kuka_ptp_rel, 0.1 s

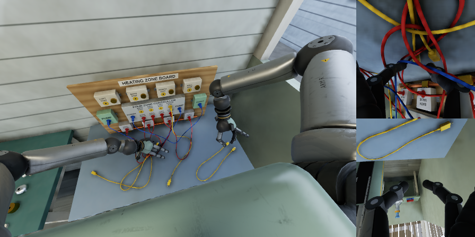R joints 105 43 -137 107 -78 25 -132, 329 -346 187, -57 -14 -81, 13 -99 8, 25, tips 0 -22 145, 23 102 129, 0 21 147, -23 103 129. L joints 63 40 -110 102 -18 -22 -14, 486 48 33, 31 -48 -82, 81 58 -3, 34, tips 0 28 144, 23 -102 130, 0 -24 146, -23 -102 129. Torso joints 857. Base. Camera 127 -18 775, 58 -15 -80, -24 -97 0

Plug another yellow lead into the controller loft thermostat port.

R: GRIP(25.2)
L: GRIP(33.6)
L: SET_thumb({thumb_x 0.0, thumb_y -1.5, thumb_z 0.3})
L: SET_middle({middle_x 0.0, middle_y 1.2, middle_z 0.7})
